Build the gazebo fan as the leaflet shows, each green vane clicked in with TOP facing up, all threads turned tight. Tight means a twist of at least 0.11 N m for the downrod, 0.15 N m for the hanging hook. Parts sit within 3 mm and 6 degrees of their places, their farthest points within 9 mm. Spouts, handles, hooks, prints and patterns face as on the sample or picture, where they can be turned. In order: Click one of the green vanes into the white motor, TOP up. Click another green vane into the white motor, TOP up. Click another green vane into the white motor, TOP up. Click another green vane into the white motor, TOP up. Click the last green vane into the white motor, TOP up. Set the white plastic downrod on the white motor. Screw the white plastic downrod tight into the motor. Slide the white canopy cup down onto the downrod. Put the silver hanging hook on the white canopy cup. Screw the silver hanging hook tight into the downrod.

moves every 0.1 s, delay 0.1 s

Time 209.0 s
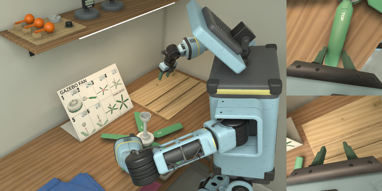C535 R534735649480594528581500558055e621671640 L485769493499594534592515462048e503680409

R517507551500519500500
R517506551501519500500
R517508551501518500500
R517507551500518500497
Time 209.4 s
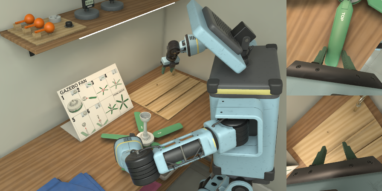C535 R542738671488594532594500534052e622670640 L485769493499594534592514462048e503680409

R517506551500518500500
R517506550501518500500
R517506550501518500500
R516506548500518500497
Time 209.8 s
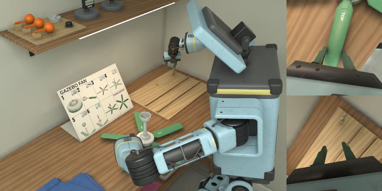C535 R549741693497594534600500507049e616673640 L485769493499594534592515462048e503680409

R514506544500516500500
R512505536501513500500
R508503526501510500500
R504501516501506499500
